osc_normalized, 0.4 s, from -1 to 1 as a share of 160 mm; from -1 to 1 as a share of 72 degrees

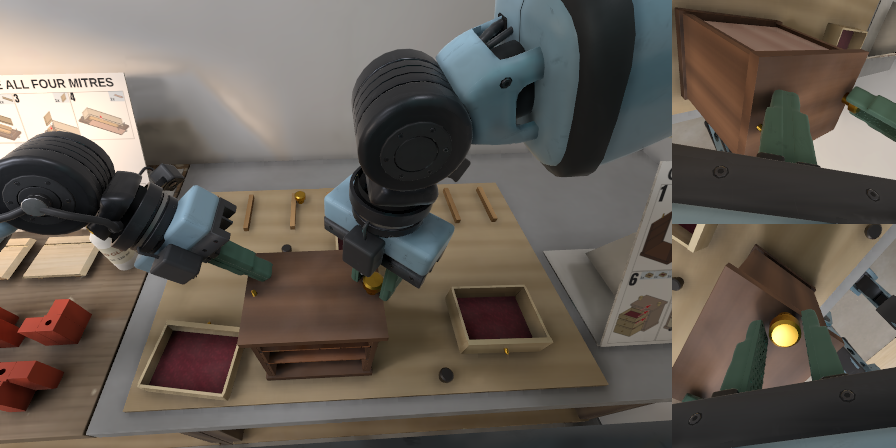R 366 -59 198, -1 1 -100, -67 -74 0, 30. L 391 79 190, 0 -68 -73, -1 -73 68, 0. Base. Head -3 50. Camera 184 -4 520, 64 -3 -77, -5 -100 0

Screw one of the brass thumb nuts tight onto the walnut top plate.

[-0.003, 0.004, 0.003, 0.000, -0.001, 0.173, 0.37, 0.000, 0.000, 0.000, 0.000, 0.000, 0.000, 0.99, 0.000, 0.000, 0.000, 0.000, 0.000]
